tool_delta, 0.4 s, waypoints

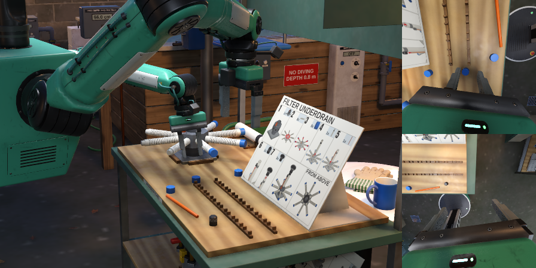R 87 343 1318, 0 100 0, 53 0 -85, 110. L -31 570 1750, 13 98 -15, -98 11 -16, 40. Base. Camera 698, 0 28 96, 100 1 0

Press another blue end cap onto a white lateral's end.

R500500500500500500500 L501551536478561522500 B500500500
